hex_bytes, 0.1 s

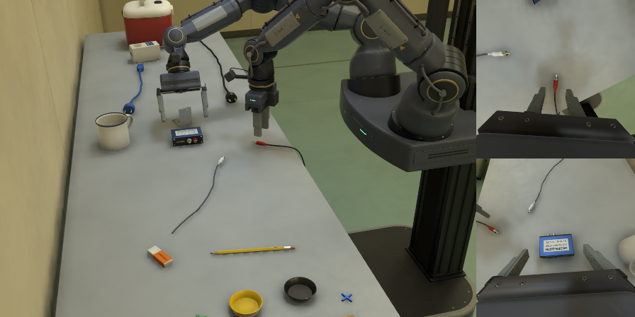R -171 654 1389, 12 79 -60, -98 0 -19, 110. L 45 670 1326, 0 100 0, 42 0 91, 40. Camera 723, -1 50 87, 100 3 0

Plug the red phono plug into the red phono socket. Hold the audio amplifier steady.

8018008008008008000007FC7FB802800800800A2B
